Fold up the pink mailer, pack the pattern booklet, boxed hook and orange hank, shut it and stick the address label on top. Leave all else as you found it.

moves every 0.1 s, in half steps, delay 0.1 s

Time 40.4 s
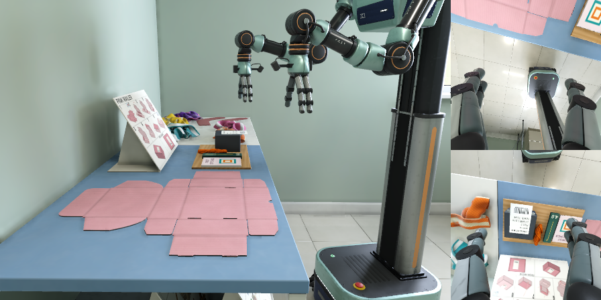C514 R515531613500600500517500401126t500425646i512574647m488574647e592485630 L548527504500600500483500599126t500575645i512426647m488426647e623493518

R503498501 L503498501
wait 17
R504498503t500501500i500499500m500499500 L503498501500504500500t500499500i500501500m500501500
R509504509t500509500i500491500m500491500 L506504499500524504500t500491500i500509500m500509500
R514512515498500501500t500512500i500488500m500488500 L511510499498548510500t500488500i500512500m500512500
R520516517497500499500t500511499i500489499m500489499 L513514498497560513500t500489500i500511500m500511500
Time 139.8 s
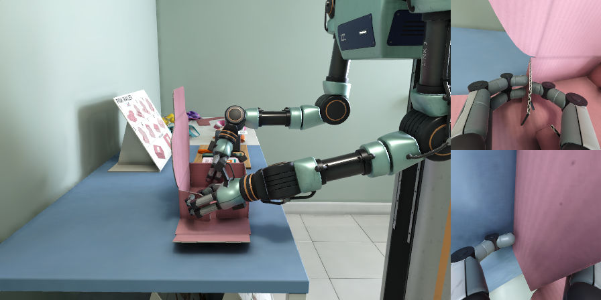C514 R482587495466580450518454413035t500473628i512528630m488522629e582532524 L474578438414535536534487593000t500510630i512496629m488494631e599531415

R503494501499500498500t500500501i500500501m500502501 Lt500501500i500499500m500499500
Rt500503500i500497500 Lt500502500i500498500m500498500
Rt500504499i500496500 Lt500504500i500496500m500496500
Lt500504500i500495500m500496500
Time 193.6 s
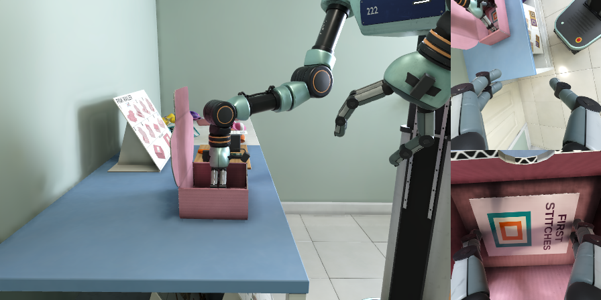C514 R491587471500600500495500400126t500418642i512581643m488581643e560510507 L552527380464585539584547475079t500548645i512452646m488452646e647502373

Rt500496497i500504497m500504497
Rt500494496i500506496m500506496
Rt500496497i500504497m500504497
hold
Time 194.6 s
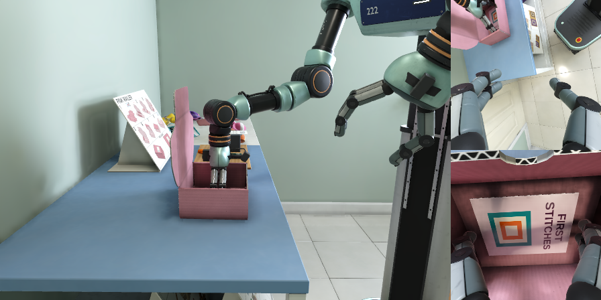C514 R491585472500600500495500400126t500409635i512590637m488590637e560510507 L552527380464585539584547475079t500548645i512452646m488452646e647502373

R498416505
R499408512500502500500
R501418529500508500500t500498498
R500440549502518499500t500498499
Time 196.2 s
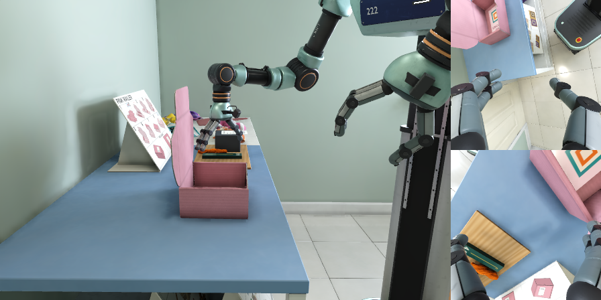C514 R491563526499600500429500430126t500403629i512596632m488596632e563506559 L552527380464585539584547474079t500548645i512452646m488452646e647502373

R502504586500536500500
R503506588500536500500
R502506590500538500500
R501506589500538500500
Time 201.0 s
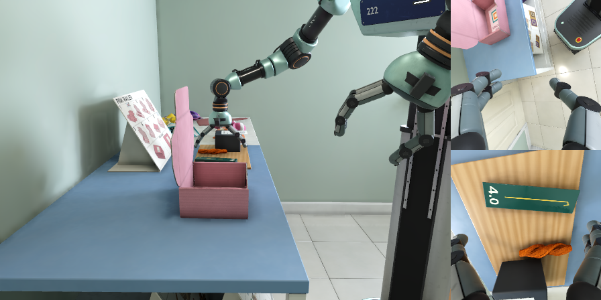C514 R489577573500600500401500511126t500402629i512597632m488597632e562487583 L552527380464585539584547474079t500548645i512452646m488452646e647502373

R493496472500510500500
R493496472500508500500
R493496472500508500500
R492496470500510500500
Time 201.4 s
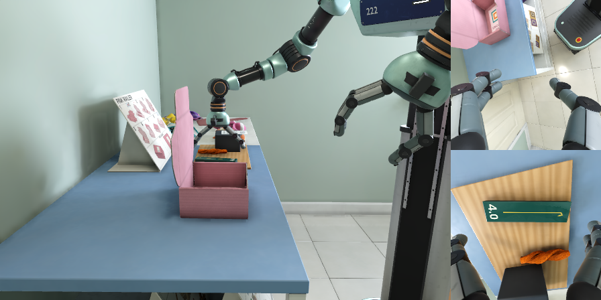C514 R487576567500600500402500518126t500402629i512597632m488597632e561490579 L552527380464585539584547474079t500548645i512452646m488452646e647502373

R493496472500510500500
R496496484
R499498494
R502498499
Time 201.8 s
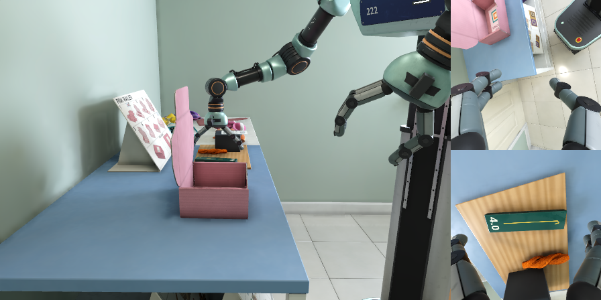C514 R486576564500600500402500522126t500402629i512597632m488597632e560491577 L552527380464585539584547474079t500548645i512452646m488452646e647502373

hold
hold
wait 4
R504516498
R504532498
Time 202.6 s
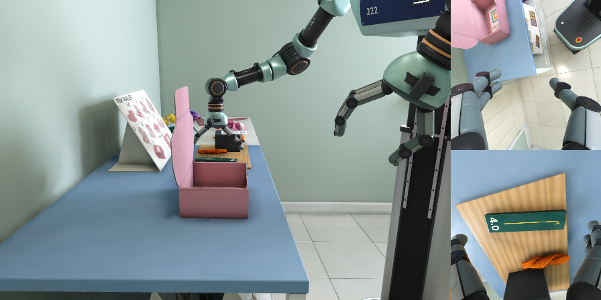C514 R486577564500600500402500522126t500402629i512597632m488597632e560492576 L552527380464585539584547474079t500548645i512452646m488452646e647502373

R504540498
R502536499
R502528499
R503520501
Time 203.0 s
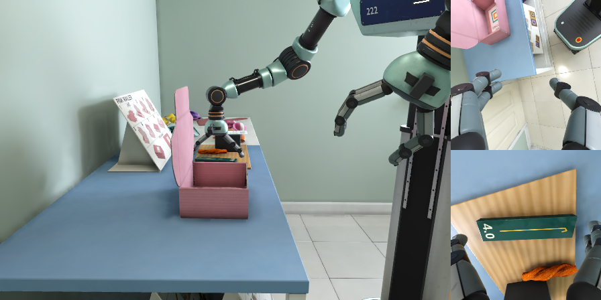C514 R486585563500600500402500522126t500402629i512597632m488597632e559496571 L552527380464585539584547474079t500548645i512452646m488452646e647502373

R503512501
hold
hold
Rt500505504i500495502m500495502
Rt500513510i500488508m500487508
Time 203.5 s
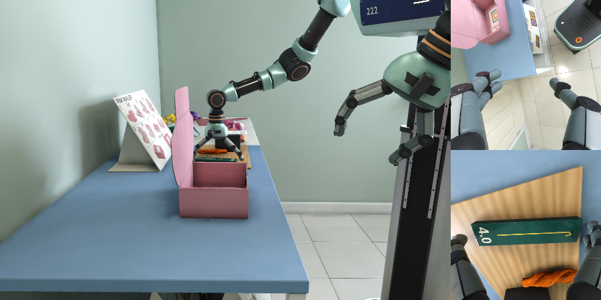C514 R486587563500600500402500522126t500402629i512597632m488597632e559497570 L552527380464585539584547474079t500548645i512452646m488452646e647502373

Ri500488509m500488509
Rt500512509i500489508m500488509
Rt500499500i500490506m500498501
Rt500504502i500496502m500497501
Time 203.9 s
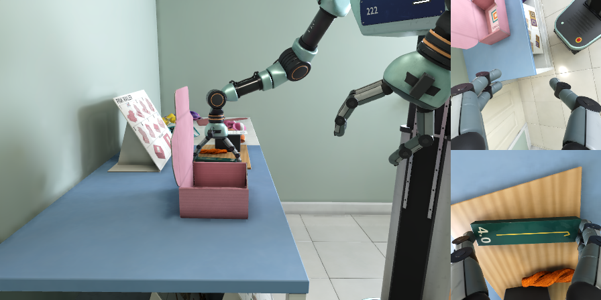C514 R486587563500600500402500522126t500412638i512587639m488587639e559497570 L552527380464585539584547474079t500548645i512452646m488452646e647502373

Rt500509504i500494502m500494502
Rt500514507i500492503m500492504
Ri500491504m500491504
Rt500514507i500490505m500490505
Rt500513506
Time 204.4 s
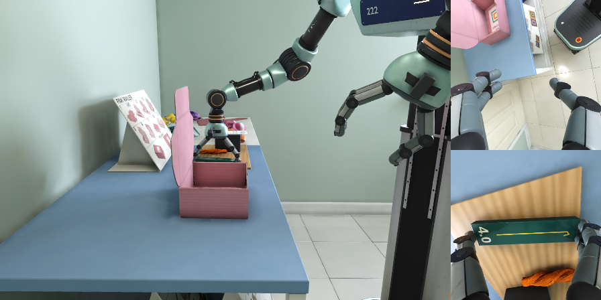C514 R486587563500600500402500522126t500413638i512586640m488586639e559497570 L552527380464585539584547474079t500548645i512452646m488452646e647502373

Ri500490505
hold
R503498501
R503484501
R501466502
R500444500
R503432496500498500500
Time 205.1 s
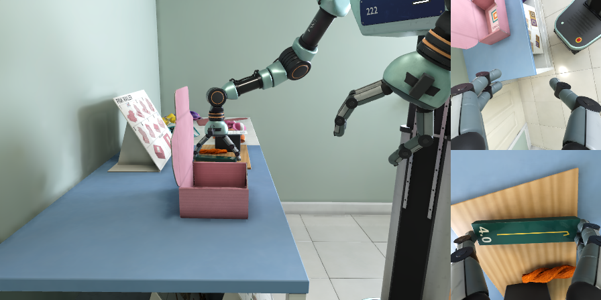C514 R486582564500600500402500522126t500414638i512586640m488586640e560494574 L552527380464585539584547474079t500548645i512452646m488452646e647502373

R504438489500490500500
R506454481500480500500
R507472474500470500500
R506482468500464500500
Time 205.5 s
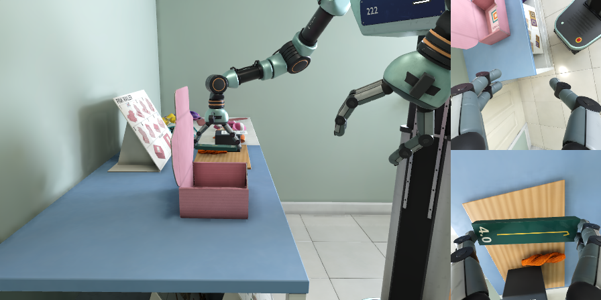C514 R487572561500600500401500515126t500414638i512586640m488586640e561490579 L552527380464585539584547474079t500548645i512452646m488452646e647502373

R508488462499462498500
R508488462499462498500
R509488464500462500500
R508488462500462500500
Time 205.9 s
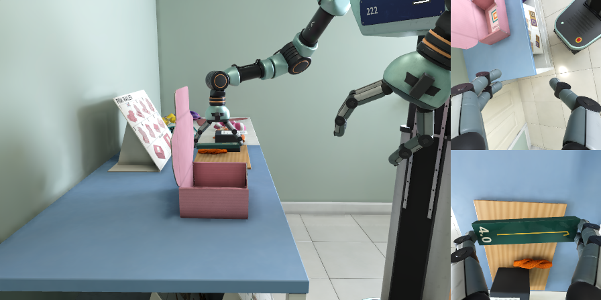C514 R488569554500600500401500485126t500414638i512586640m488586640e562492577 L552527380464585539584547474079t500548645i512452646m488452646e647502373

R509488464500464500500
R506488463498462501500
R509490464500462500500
R507488465500462500500
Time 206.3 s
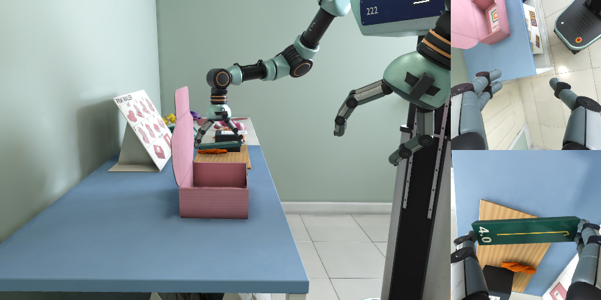C514 R489567546500600500409500459126t500414638i512586640m488586640e562495574 L552527380464585539584547474079t500548645i512452646m488452646e647502373

R509488464500462500500
R507488465500462500500
R508490462500462500500
R508488462500462500500
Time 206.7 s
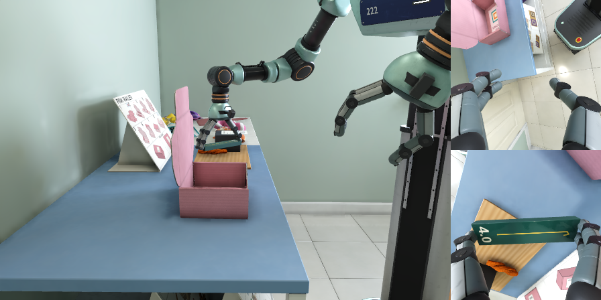C514 R491565540500600500421500439126t500414638i512586640m488586640e563497572 L552527380464585539584547474079t500548645i512452646m488452646e647502373

R508488462500462500500
R507488461500464500500
R506492448500462500500
R505494433500462500500
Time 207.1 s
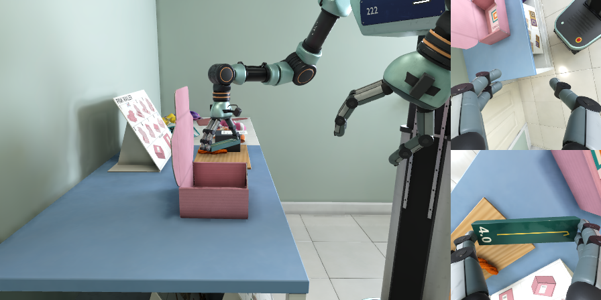C514 R492563531500600500443500418126t500414638i512586640m488586640e563503564 L552527380464585539584547474079t500548645i512452646m488452646e647502373

R504496422500462500500
R501496417500462500500
R500496411500462500500
R500496411500464500500
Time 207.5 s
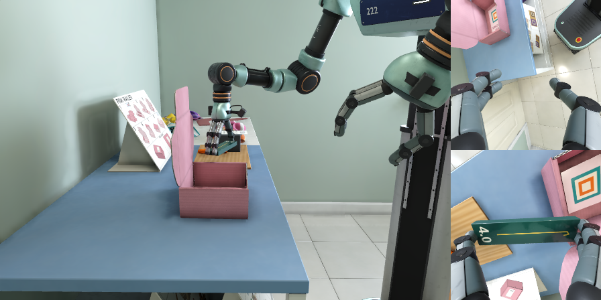C514 R492563517500600500464500407126t500414638i512586640m488586640e564509551 L552527380464585539584547474079t500548645i512452646m488452646e647502373

R497498408500470500500
R493500401500476500500
R488500394500482500500
R485500394500488500500
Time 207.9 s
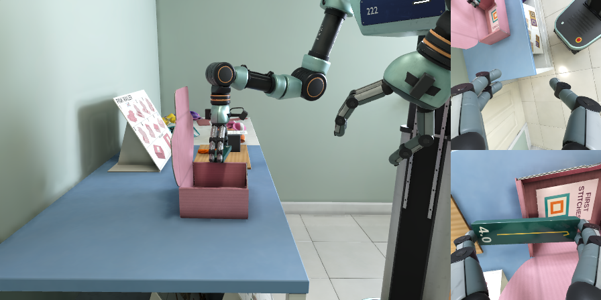C514 R491563495500600500487500401126t500414638i512586640m488586640e562513524 L552527380464585539584547474079t500548645i512452646m488452646e647502373

R483500388498490501500
R485502398499492503500
R491500433499494503500
R498498474
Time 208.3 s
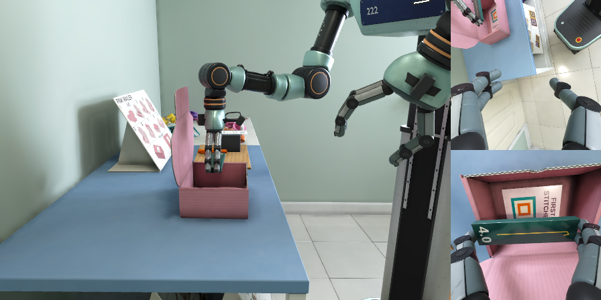C514 R487563475500600500494500400126t500414638i512586640m488586640e559510509 L552527379464585539584547475079t500548645i512452646m488452646e647502373

hold
hold
hold
hold
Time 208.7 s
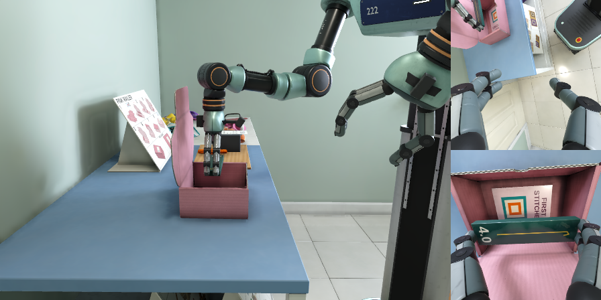C514 R487563471500600500495500400126t500414638i512586640m488586640e559509506 L552527380464585539584547475079t500548645i512452646m488452646e647502373

R502500504
R500500504
hold
hold
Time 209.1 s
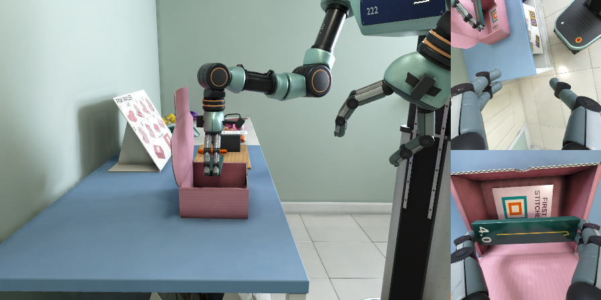C514 R487564472500600500495500400126t500414638i512586640m488586640e559509507 L552527379464585539584547475079t500548645i512452646m488452646e647502373

hold
hold
R503528505
R504558507
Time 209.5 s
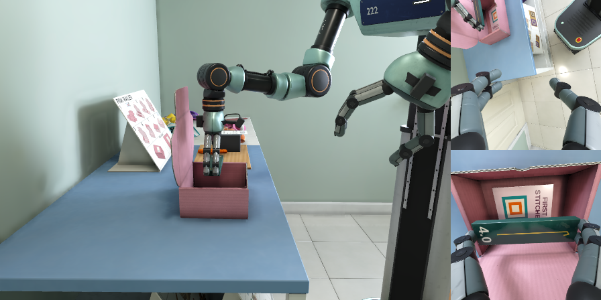C514 R487565472499600500495500400126t500414638i512586640m488586640e559509507 L552527380464585539584547475079t500548645i512452646m488452646e647502373

R504576507
R500570504
R499560503
R501548502
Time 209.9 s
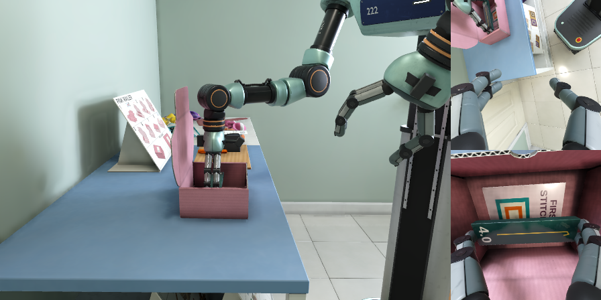C514 R487580473500600500494500400126t500414638i512586640m488586640e558509507 L552527380464585539584547475079t500548645i512452646m488452646e647502373

R501534502
R501524502
R501512502
hold
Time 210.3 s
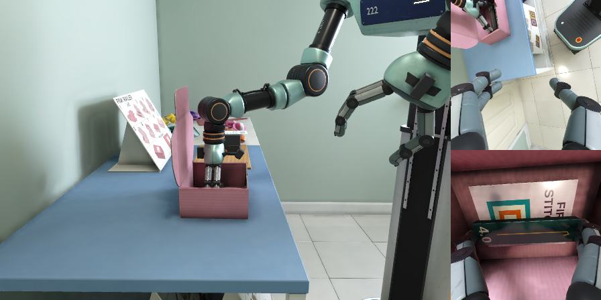C514 R487586472500600500494500400126t500414638i512586640m488586640e557509507 L552527380464585539584547475079t500548645i512452646m488452646e647502373

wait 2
Rt500510505i500493504m500493504
Rt500503502i500498501m500498501
Rt500499499i500501499m500501499
Rt500498498i500502498m500502498
Rt500497498i500503498m500503498
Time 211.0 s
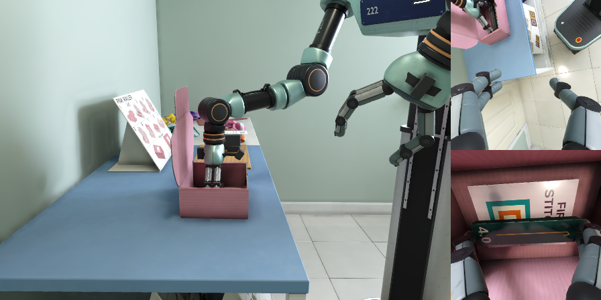C514 R487586472500600500494500400126t500411637i512588638m488588638e557509507 L552527380464585539584547475079t500548645i512452646m488452646e647502373

Rt500496497i500504497m500504497
Rt500494495i500506496m500506496
Rt500496496
hold
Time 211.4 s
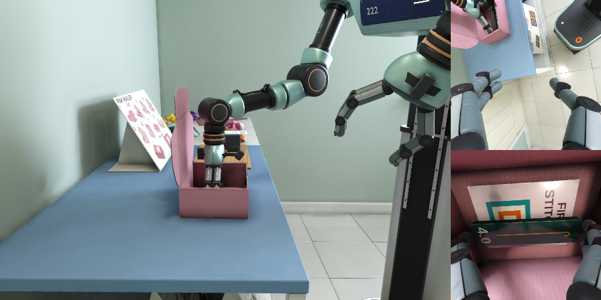C514 R487586473500600500495500400126t500407633i512592635m488592635e557509507 L552527380464585539584547475079t500548645i512452646m488452646e647502373

hold
R501494502t500502502i500497502m500496502
R504470503t500509508i500489508m500489508
R506442504t500510508m500489508
R512416505t500511508i500489507m500487509
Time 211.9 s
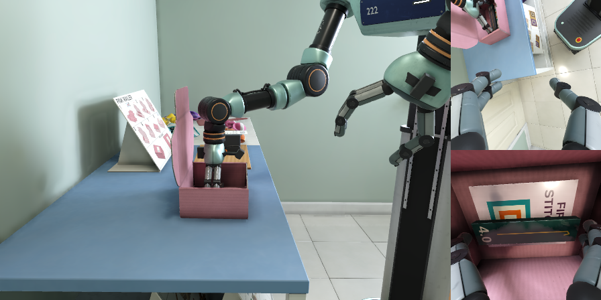C514 R487582473499600500495500400126t500410636i512588638m488588638e559510508 L552527380464585539584547475079t500548645i512452646m488452646e647502373

R518410513t500513508i500485507m500486507
R518422536t500512506i500485505m500486505
R513448563t500510503i500488503m500487502
R507472590t500508501i500489501m500488501
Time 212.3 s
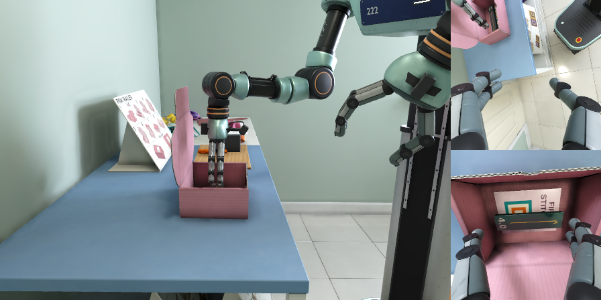C514 R490566477499600500495500400126t500425645i512572646m488572646e563512513 L552527379464585540584547475079t500548645i512452646m488452646e647502373

R504488607i500487500m500488500
R504496616t500503500i500487500m500488500
R505496614t500508500i500488500m500489500
R504496612t500510500i500487500m500488500
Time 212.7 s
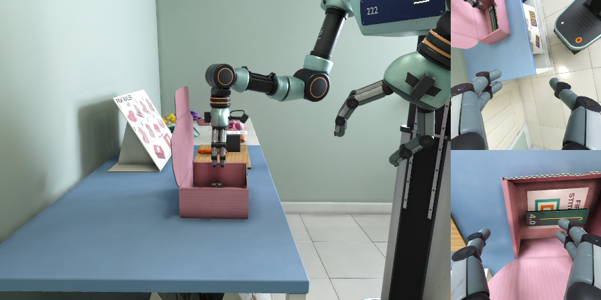C514 R491564499499600500495500400107t500432646i512557646m488556647e564513535 L552527380464585539584547475079t500548645i512452646m488452646e647502373

R504496612t500510500i500487500m500488500
R500496614t500509500i500487500m500488500
R497498611t500509500i500489500m500489500
R490498610500498500500t500510500i500495500m500495500
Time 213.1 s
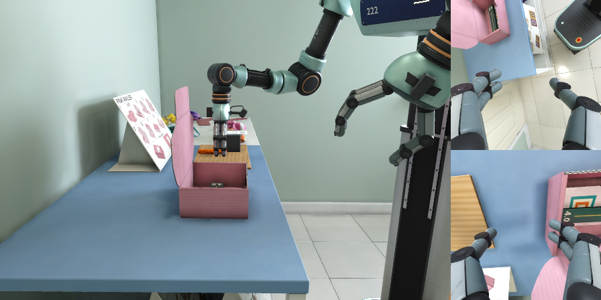C514 R491563521499600500495500400080t500444646i512541646m488542647e563505559 L552527380464585539584547475079t500548645i512452646m488452646e647502373

R485500610t500510500i500496500m500495500
R481502610t500511500
R481502610t500510500
R481500610t500500499i500497500m500497500
